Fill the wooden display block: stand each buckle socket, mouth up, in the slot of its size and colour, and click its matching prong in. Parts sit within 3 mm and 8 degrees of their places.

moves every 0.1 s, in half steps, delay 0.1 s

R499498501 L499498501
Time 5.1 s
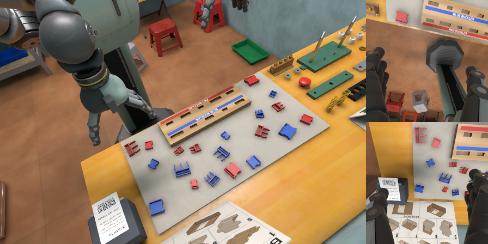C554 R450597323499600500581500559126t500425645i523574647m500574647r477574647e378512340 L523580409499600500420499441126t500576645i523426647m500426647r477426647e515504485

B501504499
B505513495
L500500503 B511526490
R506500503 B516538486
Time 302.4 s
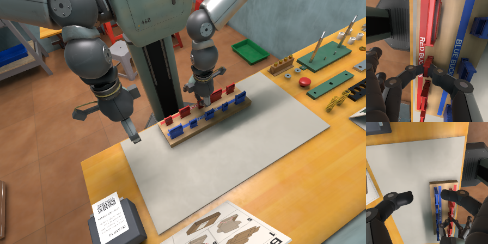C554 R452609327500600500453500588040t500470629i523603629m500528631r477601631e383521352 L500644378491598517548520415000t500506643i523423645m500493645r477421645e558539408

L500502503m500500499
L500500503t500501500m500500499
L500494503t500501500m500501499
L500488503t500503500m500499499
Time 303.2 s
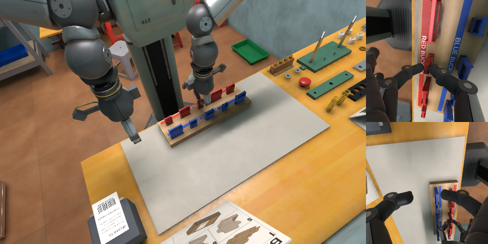C554 R452609327500600500453500588040t500470629i523603629m500528631r477601631e383521352 L500640378491598517548520415010t500514644i523417642m500486646r477415642e559536410

L556440504497500497500i500490493m500499501r500490492e527458546
L578440512494500498500t500503501i500491494m500497501r500492493
L597442520493500497500t500505500i500493494m500495500r500493494
L609446524491500495500i500495496
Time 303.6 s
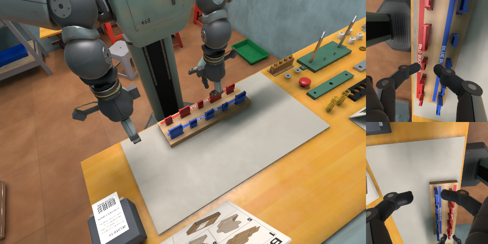C554 R452609327500600500453500588040t500470629i523603629m500528631r477601631e383521352 L512627378492599514549516414021t500520645i523403633m500482647r477402633e565527420

L618452526491500492500t500503500
L621458529491502492500i500496497e545476588
L623460530492502494500e542482591
L620464530492502494500i500498498e537494587
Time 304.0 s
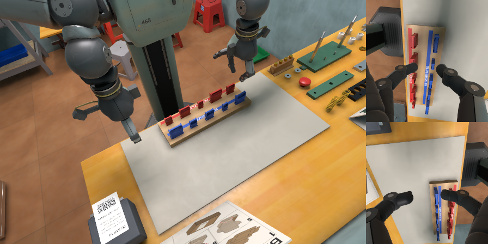C554 R452609327500600500453500588040t500470629i523603629m500528631r477601631e383521352 L537617383496600507549508413030t500524645i523400631m500477646r477398630e577521440

L608472529492500494500e531502576
L599476527494500495500e525504567
L585482525495500496500e520506552
L568488524e514506537
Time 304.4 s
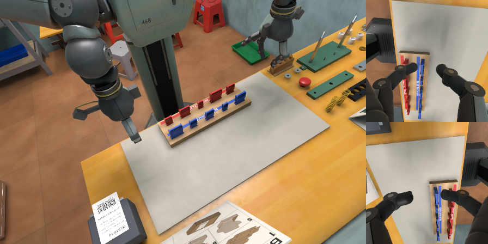C554 R452609328500600500453500588040t500470629i523603629m500528631r477601631e383521352 L561610389499600501548501412030t500524645i523398629m500477646r477398630e584521458

L539494516
hold
hold
hold
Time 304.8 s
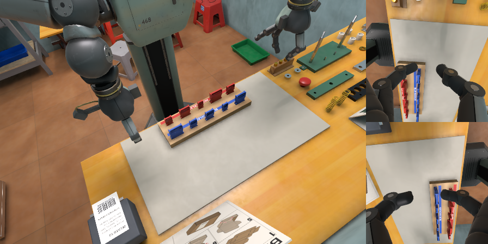C554 R452609328500600500453500588040t500470629i523603629m500528631r477601631e383521352 L571609392499600500548500412030t500524645i523398629m500477646r477398630e586522464

hold
hold
L497500500
hold
R499498502
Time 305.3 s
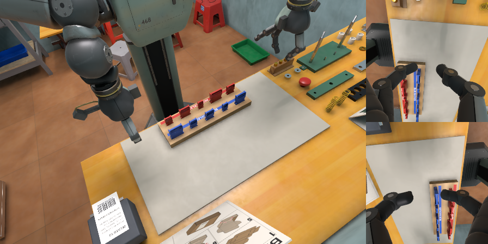C554 R452609328500600500453500588040t500470629i523603629m500528631r477601631e384521352 L571609392500600500548500412030t500524645i523398629m500477646r477398630e586522463

hold
hold
hold
hold
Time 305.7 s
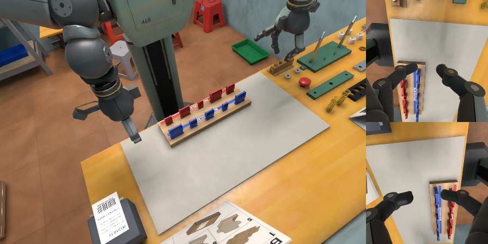C554 R452609327500600500453500588040t500470629i523603629m500528631r477601631e383521352 L570609392500600500548500412030t500524645i523398629m500477646r477398630e586522463

hold
hold
hold
hold
